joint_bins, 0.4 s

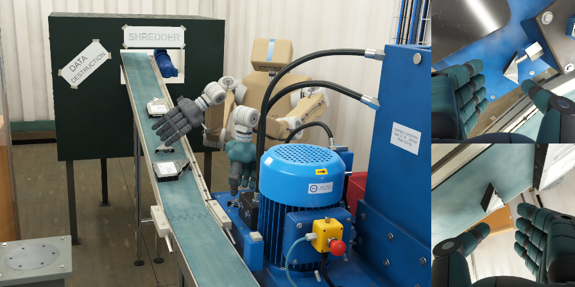R joints 69 -3 90 -47 -114 -34, 719 -208 212, 52 -59 -61, 84 49 25, 48, tips 0 -39 181, 43 35 184, 14 35 184, -14 35 184, -43 35 184. L joints 85 15 42 -160 111 22, 759 153 78, 3 -5 -100, 99 15 3, 68, tips 0 48 180, 43 -45 184, 14 -45 184, -14 -45 184, -43 -45 184. Torso joints 245. Camera 2260 835 742, -85 -44 -29, -47 88 3

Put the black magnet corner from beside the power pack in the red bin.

128 128 128 128 128 128 79 128 128 128 128 128 128 128 128 128 128 128 128 128 128 128 133 127 113 127 119 125 113 128 128 128 128 128 128 128 128 128 128 128 128 128 128 128 128
